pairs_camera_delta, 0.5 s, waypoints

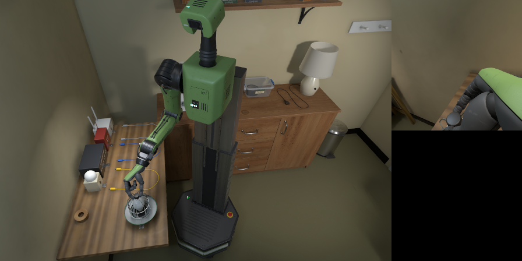R -271 295 1061, 24 97 -2, -94 23 -24, 10, tips 17 29 124, 16 65 125, 7 44 68, -10 41 60. Base. Camera 1120, 0 -73 -68

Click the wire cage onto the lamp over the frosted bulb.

position x=+0 y=+1 z=+1 grip=-10 thumb thumb_x=+1 thumb_y=+3 thumb_z=+0 index index_x=+0 index_y=-3 index_z=-1 middle middle_x=+0 middle_y=+0 middle_z=+2 ring ring_x=+0 ring_y=+0 ring_z=+1 | base forward=+0 left=+0 turn_left=+0.0
